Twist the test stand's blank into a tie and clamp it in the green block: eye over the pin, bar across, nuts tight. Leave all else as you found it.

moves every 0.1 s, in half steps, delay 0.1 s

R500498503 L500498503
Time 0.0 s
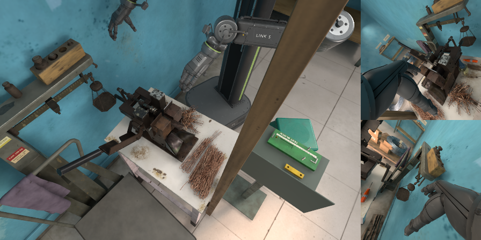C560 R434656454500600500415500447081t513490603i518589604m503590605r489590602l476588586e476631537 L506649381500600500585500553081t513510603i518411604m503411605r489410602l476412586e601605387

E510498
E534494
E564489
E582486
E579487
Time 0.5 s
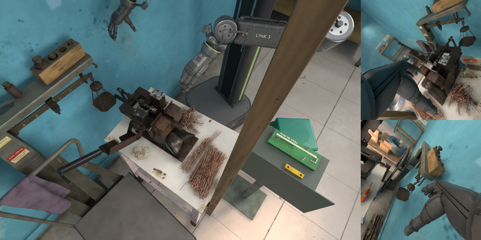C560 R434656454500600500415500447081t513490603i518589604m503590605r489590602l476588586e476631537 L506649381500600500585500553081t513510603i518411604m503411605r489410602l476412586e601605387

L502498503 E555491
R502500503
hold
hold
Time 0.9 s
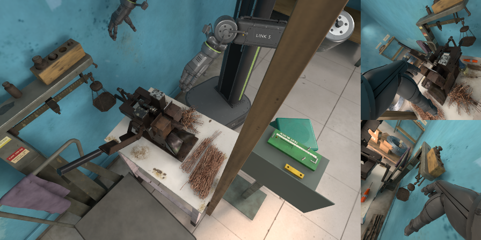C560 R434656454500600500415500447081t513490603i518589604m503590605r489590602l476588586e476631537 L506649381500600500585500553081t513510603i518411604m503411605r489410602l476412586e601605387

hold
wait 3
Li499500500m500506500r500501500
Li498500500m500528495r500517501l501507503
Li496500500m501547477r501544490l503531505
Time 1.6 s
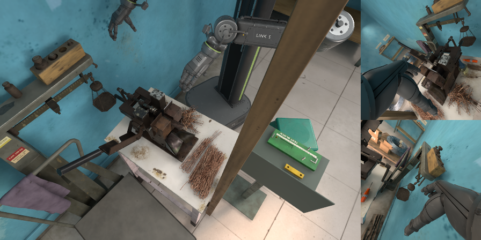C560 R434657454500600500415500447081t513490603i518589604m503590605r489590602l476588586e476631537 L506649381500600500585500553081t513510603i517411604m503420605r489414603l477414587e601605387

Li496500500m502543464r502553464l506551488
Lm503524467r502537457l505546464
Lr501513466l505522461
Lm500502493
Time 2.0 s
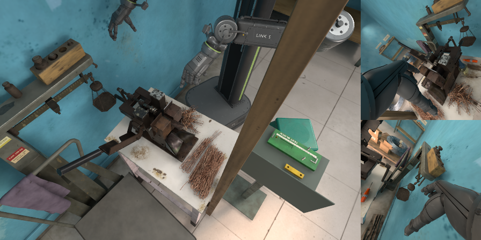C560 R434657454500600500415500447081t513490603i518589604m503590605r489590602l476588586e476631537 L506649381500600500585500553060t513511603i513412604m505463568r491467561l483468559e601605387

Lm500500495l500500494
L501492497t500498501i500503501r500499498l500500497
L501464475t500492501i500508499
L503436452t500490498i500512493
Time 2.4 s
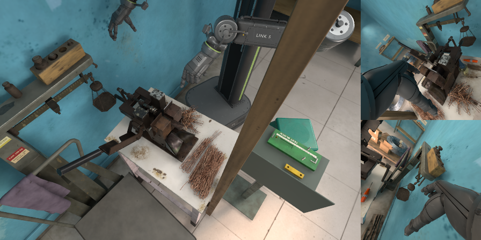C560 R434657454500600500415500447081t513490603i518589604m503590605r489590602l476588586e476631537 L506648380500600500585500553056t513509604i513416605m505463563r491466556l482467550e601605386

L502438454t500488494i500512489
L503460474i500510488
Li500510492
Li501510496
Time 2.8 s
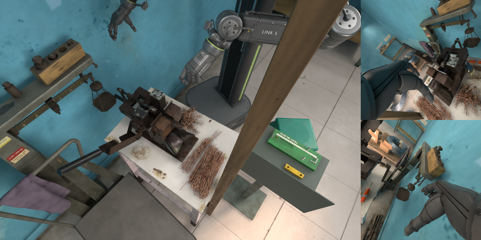C560 R434657454500600500415500447081t513490603i518589604m503590605r489590602l476588586e476631537 L506640374500600500585500553031t514491606i513432592m505463563r491466556l482467550e602600384

Lt499504490i501509499
Lt499500487i501505500
Lt500492491i501505500
Lt500490494i500505500
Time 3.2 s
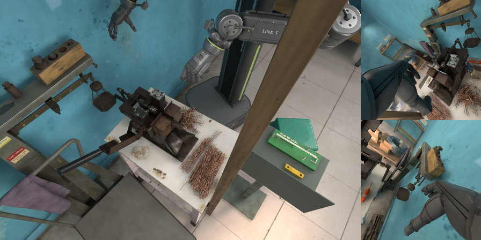C560 R434657454500600500415500447081t513490603i518589604m503590605r489590602l476588586e476631537 L506640374500600500585500553026t513491593i514441591m505463563r491466556l482467550e602600384

L503498505t501489498
Lt501490499
Lt500498500i500502500r500500499
Lt500496498i501508497m500500498r500500498l500500499
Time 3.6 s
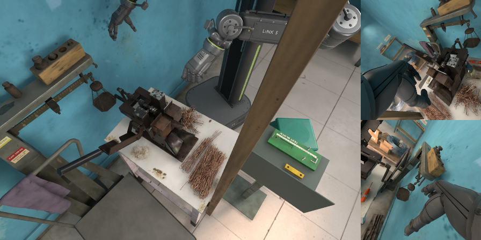C560 R434657454500600500415500447081t513490603i518589604m503590605r489590602l476588586e476631537 L506640374500600500585500553013t514480591i515445591m505463563r491466556l482467550e602600384

Lt500499500i500500501m499500500r500501500l501500500
Lt501497500i500498501m500500501l500500501
Lt501498500i500499500m500500501l500500501
Lt501498500i500498500e496516506
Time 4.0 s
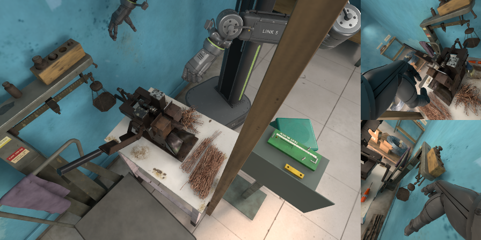C560 R434657454500600500415500447081t513490603i518589604m503590605r489590602l476588586e476631537 L506640374500600500585500553010t514477590i515446591m505463563r491467556l482467550e602600384

L500498504t500499500r500499500e493540517
Le488566530
Le484580539
Le477588549
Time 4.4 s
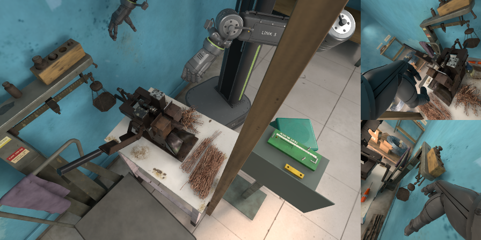C560 R434657454500600500415500447081t513490603i518589604m503590605r489590602l476588586e476631537 L506640374500600500585500553010t515476590i515445591m505463563r491466556l482467550e601608388

Le478572542
hold
hold
hold
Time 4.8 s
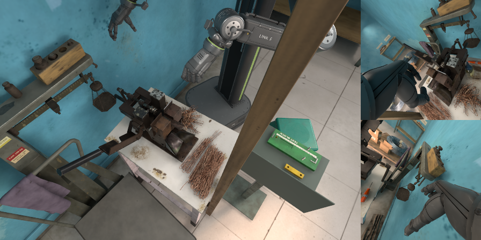C560 R434657454500600500415500447081t513490603i518589604m503590605r489590602l476588586e476631537 L506640374500600500585500553010t515476590i515445591m505463563r491466556l482467550e598617393

L501498502
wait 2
L553494494500496500500e563442483
L601490488500494500500e619388479
L638486486500494500500e649380500
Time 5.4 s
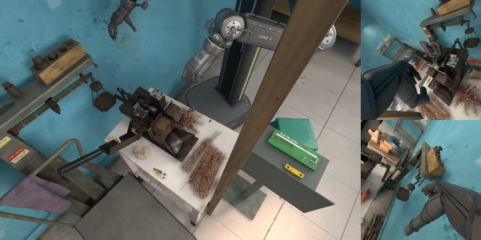C560 R433657454500600500415500447081t513490603i518589604m503590605r489590602l476588586e476631537 L510640373500600500584500554010t515476590i515445592m505463563r491466556l482467550e607610392

L644486489500496500500e635432543
L644496489500496500500
L647508486499494498500
L648530483499492498500e588544629
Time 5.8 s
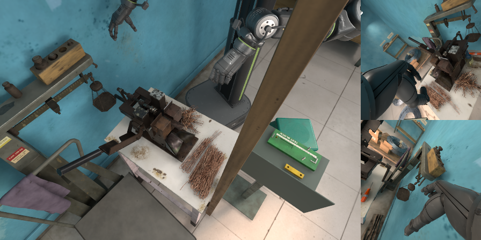C560 R434656454500600500415500447081t513490603i518589604m503590605r489590602l476588586e476631537 L533638371499600501583501556010t515476590i515445592m505463563r491466556l482467550e628604403

L647548481498492496500e573540631
L639570483498492496500e560530622
L632586487499492498500
L623600486499492498500e527526600
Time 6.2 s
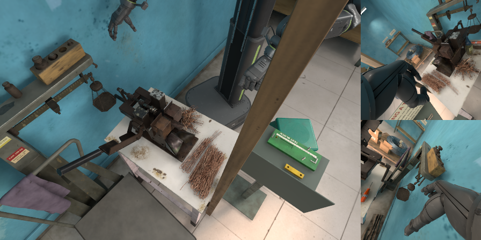C560 R434657454500600500415500447081t513490603i518589604m503590605r489590602l476588586e476631537 L556647367499600500581501559010t515476590i515445592m505463563r491466556l482467550e639609423

L615606488e513532590
L607610490499494498500
L605612491
L605612491499494498500
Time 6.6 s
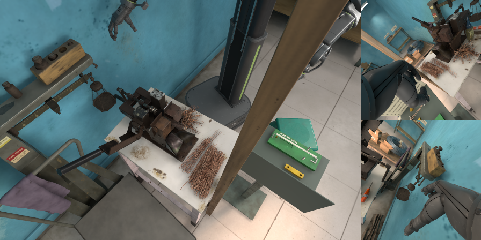C560 R434657454500600500415500447081t513490603i518589604m503590605r489590602l476588586e476631536 L575664365499600500578500562010t515476590i515445592m505463563r491466556l482467550e641613436

L602606490499494498500
L575578494
L544542499
hold
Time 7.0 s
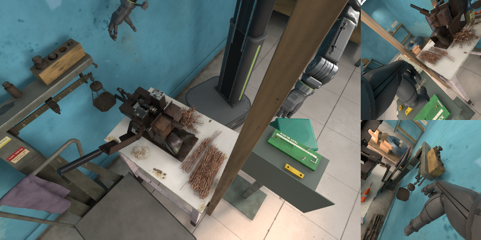C560 R434656454500600500415500447081t513490603i518589604m503590605r489590602l476588586e476631536 L590681363500600500577500564010t515476590i515445592m505463563r491466556l482467550e641614439

hold
hold
hold
B502502503
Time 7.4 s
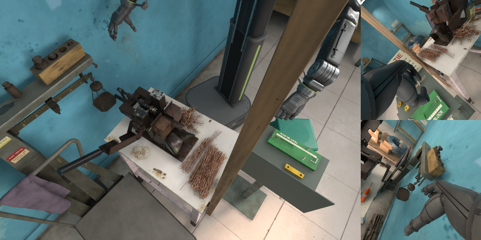C560 R434657454500600500415500447081t513490603i518589604m503590605r489590602l476588586e476631536 L591682363500600500577500564010t515476590i515445592m505463563r491466556l482467550e641614439

B509510511
B520521523
B530532535
L498508486 B537540543
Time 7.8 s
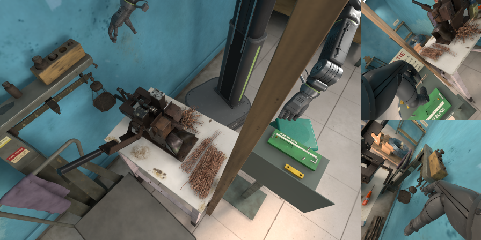C560 R435656443500600499417499444081t513490603i518589604m503590605r489590602l476588586e473631521 L596680359500600499574501568010t515476590i515445592m505463563r491466556l482467550e643614434

B539543546
B538542545
B532536539
B523526529
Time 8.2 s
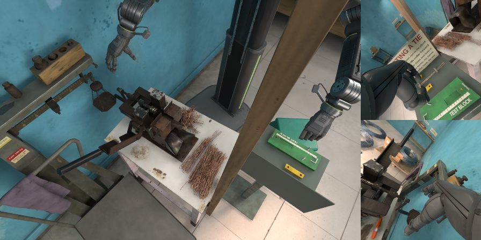C560 R440657399500600501425500433081t513490603i518589604m503590605r489590602l476588586e468631486 L611682337500600501564499576010t515476590i515445592m505463563r491466556l482467550e648614421

B512513515
hold
hold
hold
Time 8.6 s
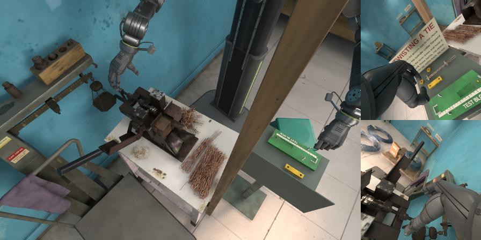C560 R444656390500600500428500431081t513490603i518589604m503590605r489590602l476588586e467631480 L616682334500600500561500579010t515476590i515445592m505463563r491466556l482467550e649614420

hold
hold
hold
hold
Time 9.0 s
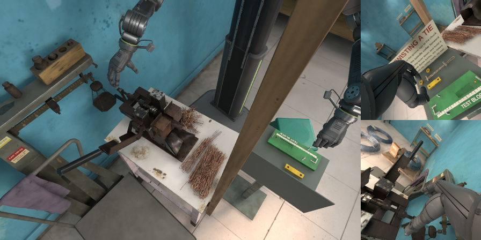C560 R443657389500600500428500431081t513490603i518589604m503590605r489590602l476588586e467631479 L616682334500600500561500579010t515476590i515445592m505463563r491466556l482467550e649614419

hold
hold
hold
hold
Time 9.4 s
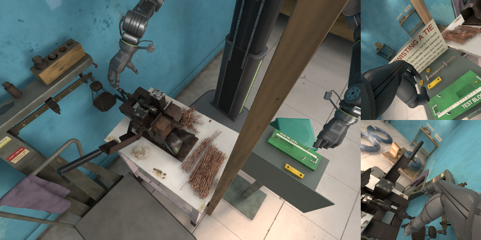C560 R443656390500600500428500431081t513490603i518589604m503590605r489590602l476588586e467631479 L616682334500600500561500579010t515476590i515445592m505463563r491466556l482467550e649614419

R502498501498500500500 L500504498
R505486503490496509500 L490522486
R510474506480490517500 L483540473
R514464507471486524500 L483536473
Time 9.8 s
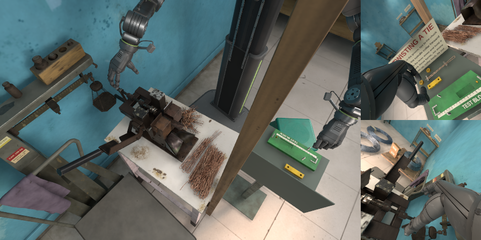C560 R444656389498600497429496430081t513490603i518589604m503590605r489590602l476588586e468632482 L615684333500600500561500579010t515476590i515445592m505463563r491466556l482467550e648616417

R516462508467484525500 L490522484
R518462508465484525500
R518462508465484525500
R518462508465484525500
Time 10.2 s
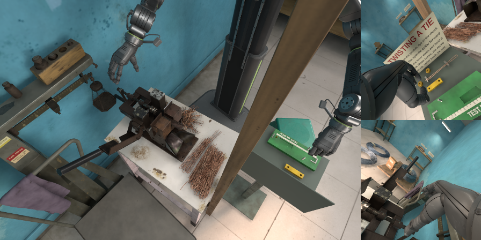C560 R446649389484596478437473427081t513490603i518589604m503590605r489590602l476588586e469634491 L614688330500600500561500579010t515476590i515445592m505463563r491466556l482467550e646618414

R518462506467486525500
R516462504467486525500
R516462504467486527500
R516464504466484527500
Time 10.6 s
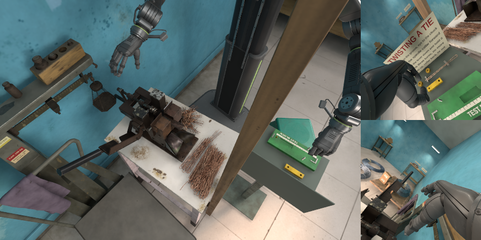C560 R448643389475589461448454429081t513490603i518589604m503590605r489590602l476588586e471635497 L614688330500600500561500579010t515476590i515445592m505463563r491466556l482467550e646618414

R516466506467484525500
R512476505476488518500
hold
hold
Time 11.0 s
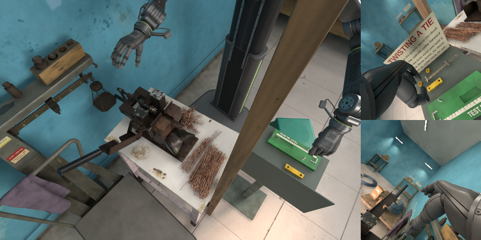C560 R451637389467576444462435435081t513490603i518589604m503590605r489590602l476588586e474636503 L614688330500600500561500579010t515476590i515445592m505463563r491466556l482467550e646618414

hold
hold
hold
hold
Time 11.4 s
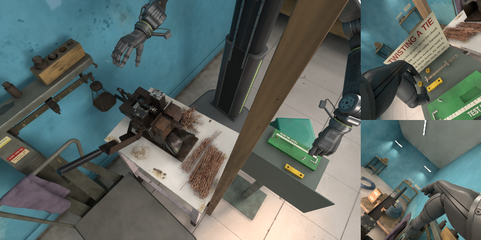C560 R451637389466574442463433436081t513490603i518589604m503590605r489590602l476588586e475637503 L614688330500600500561500579010t515476590i515445592m505463563r491466556l482467550e646618414

R500498506
hold
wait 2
L480522486
L462548470
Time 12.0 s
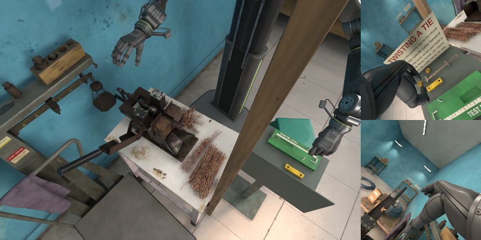C560 R451637389466574442463433436081t513490603i518589604m503590605r489590602l476588586e475637504 L614688330500600500561500579010t515476590i515445592m505463563r491466556l482467550e646618413

L448568455
L442574451
L442576449
L443576452
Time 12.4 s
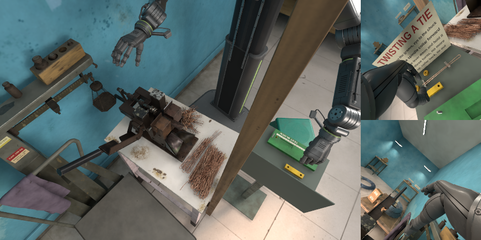C560 R451637389466574442463433436081t513490603i518589604m503590605r489590602l476588586e475637504 L605699322500600500561500579010t515476590i515445592m505463563r491466556l482467550e637626403

L453574460
L464566470
L477546483
L488524495500502500500
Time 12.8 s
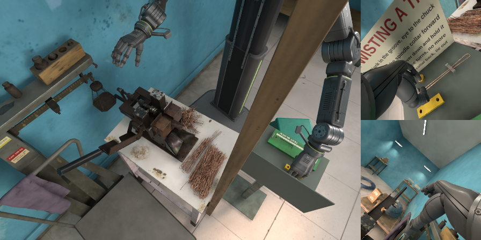C560 R451637389466574442463433436081t513490603i518589604m503590605r489590602l476588586e475637504 L598712315500600500561500579010t515476590i515445592m505463563r491466556l482467550e626632395

hold
L500498502
hold
hold
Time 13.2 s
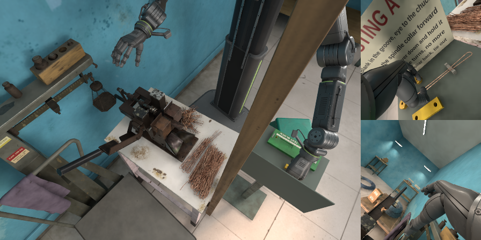C560 R451637389466574442463433436081t513490603i518589604m503590605r489590602l476588586e475637504 L597714315500600501562500578010t515476590i515445592m505463563r491466556l482467550e625632394

hold
hold
hold
L500514502498500500500
L500528502
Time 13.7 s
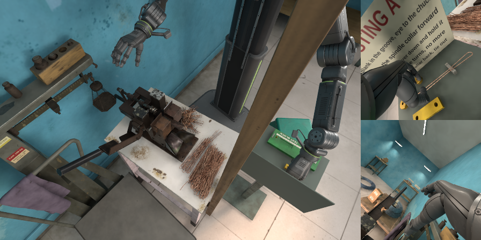C560 R451637389466574442463433436081t513490603i518589604m503590605r489590602l476588586e475637504 L597714315500600500562500578010t515476590i515445592m505463563r491466556l482467550e625632394

L500536502
L500530502
L500518502
hold
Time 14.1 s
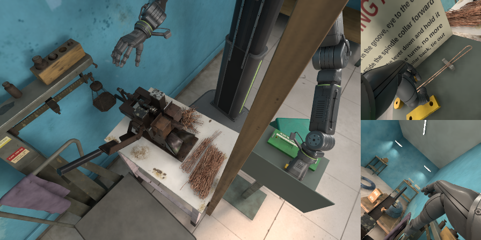C560 R451637389466574442463433436081t513490603i518589604m503590605r489590602l476588586e475637504 L597719315500600500562500578010t515476590i515445592m505463563r491466556l482467550e621634392

hold
hold
Lt500498500i500503500
Lt500495500i500505500
hold
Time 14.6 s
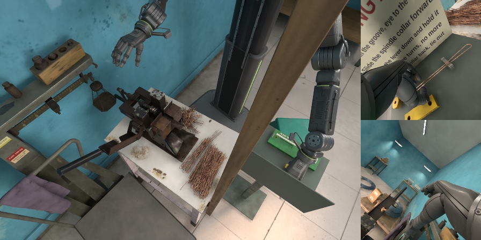C560 R451637389466574442463433436081t513490603i518589604m503590605r489590602l476588586e475637504 L597720315500600500562500578008t515475590i515446592m505463562r491466556l482467550e621634392

Li500505500
Li501505500
Lt500499500i501505500
Lt500498500
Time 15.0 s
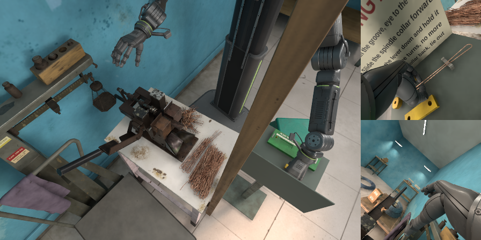C560 R451637389466574442463433436081t513490603i518589604m503590605r489590602l476588586e475637504 L597720315500600500562500578001t515471590i515452592m505463562r491466556l482467550e621634392

Lt500500499i500502499r500500499
Lt500498498i500503497m500500497r500500497l501500498
hold
Lt501496499i501504499
Lm500500497r500500498l500500498
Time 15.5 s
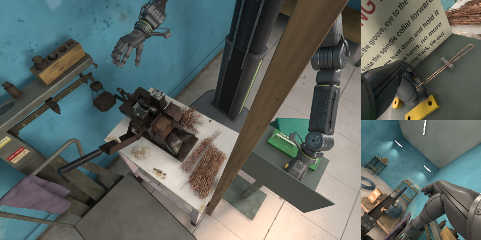C560 R451637389466574442463433436081t513490603i518589604m503590605r489590602l476588586e475637504 L597720315500600500562500578000t514471589i516454591m505463560r492466553l482467549e621634392

Lr500500498
Li500503499m500500497r500500498l500500498
Lm500500497r500500498l501499498
L500496502
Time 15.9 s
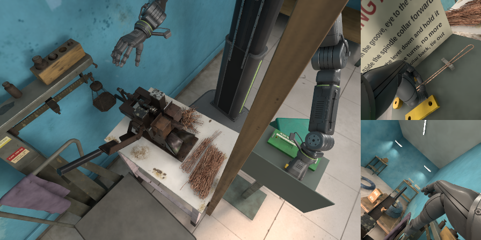C560 R451637390466574442463433436081t513490603i518589604m503590605r489590602l476588586e475637504 L597719315500600500562500578000t515471590i516454592m505463557r492466551l482467546e621634392

L500488502
L500474502
L500458502r500499499l500499499
L500458502
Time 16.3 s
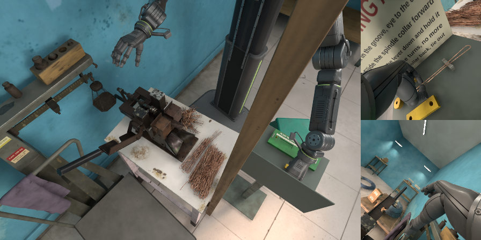C560 R451637389466574442463433436081t513490603i518589604m503590605r489590602l476588586e475637504 L597717315500600500562500578000t515471590i516454592m505463555r492466550l483466545e623633393

L499470502
hold
hold
L500498502
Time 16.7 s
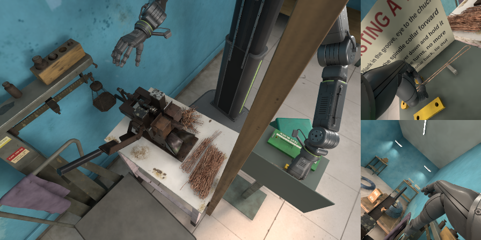C560 R451637390466574442463433436081t513490603i518589604m503590605r489590602l476588586e475637504 L597713315500600500562500578000t515471590i516454592m505463555r492465549l482465544e626632394

hold
L499494504
L490470511
L477444522500498500500
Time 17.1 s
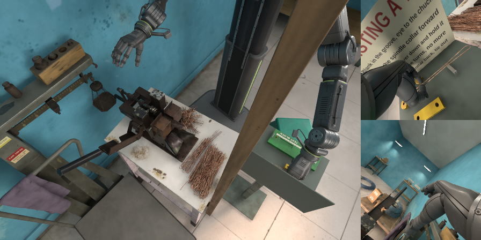C560 R451637389466574442463433436081t513490603i518589604m503590605r489590602l476588586e475637504 L597712315500600500562500578000t515471590i516454592m505463555r492465549l482465544e627632395

L452426541
L428422557500496500500e515508566
L412422569500494500500
L407422573
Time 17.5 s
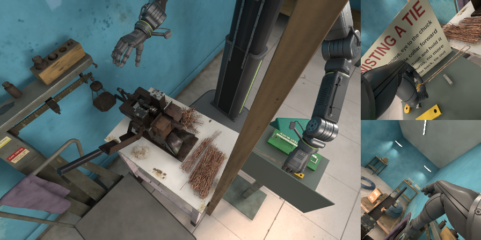C560 R451637389466574442463433436081t513490603i518589604m503590605r489590602l476588586e475637504 L588701321500600500561500579000t515471590i516454592m505463555r492465549l482465544e630632404

L407424573500494500500
L407426573500494502500
L404426571
L402426570501498504500
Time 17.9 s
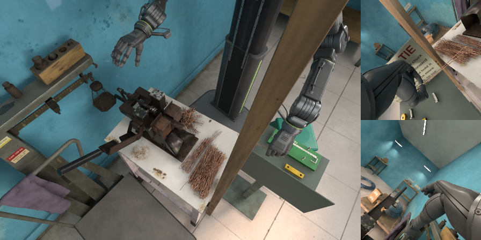C560 R450637389466574442463433436081t513490603i518589604m503590605r489590602l476588586e475637504 L573689333500600500558500581000t515471590i516454592m505463555r492465549l482465544e626636415

L400428568503498503500
L400430568503500505500
L400432568503500505500
L397434565503500505500e454522497
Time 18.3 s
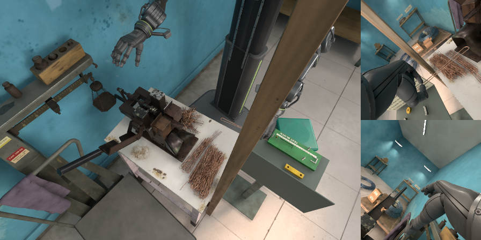C560 R450637390466574442463433436081t513490603i518589604m503590605r489590602l476588586e475637504 L556677344498600501557500582000t515471590i516454592m505463555r492465549l482465544e618640420

L390444556e442524482
L381456542503500503500e436522458
L372472524e422522443
L366486509e416516428
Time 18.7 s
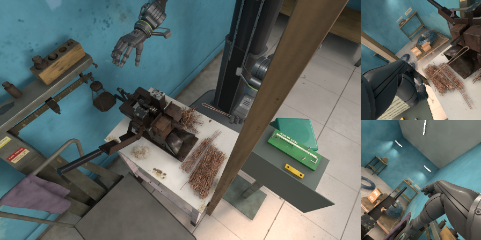C560 R451637390466574442463433436081t513490603i518589604m503590605r489590602l476588586e475637504 L537668353496600502557500582000t515471590i516454592m505463555r492465549l482465544e607644415

L364498499e407512426
L362502493e405504425
L364506491e403496425
L372504491e411486423
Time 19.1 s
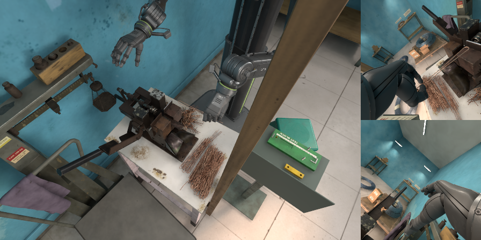C560 R450637390466574442463433436081t513490603i518589604m503590605r489590602l476588586e475637504 L514668353496600502557500582000t515471590i516454592m505463555r492465549l482465544e591646402

L410504494e436486442
L451502496
hold
hold
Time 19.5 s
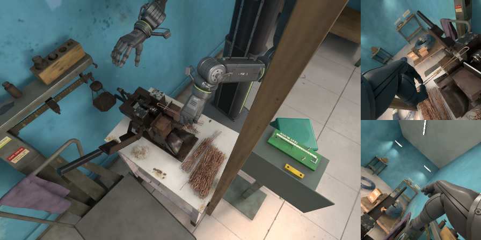C560 R450637390466574442463433436081t513490603i518589604m503590605r489590602l476588586e475637504 L499668351496600502557500582000t515471590i516454592m505463555r492465549l482465544e583644395

hold
hold
hold
hold
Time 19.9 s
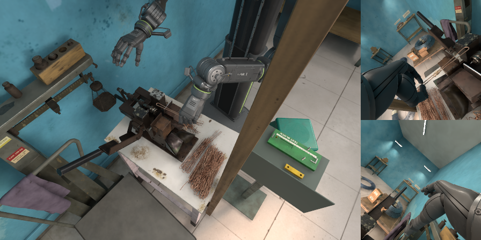C560 R451637390466574442463433436081t513490603i518589604m503590605r489590602l476588586e475637504 L499668352496600502557500582000t515471590i516454592m505463555r492465549l482465544e583644395

hold
L504498501
L504498499
hold
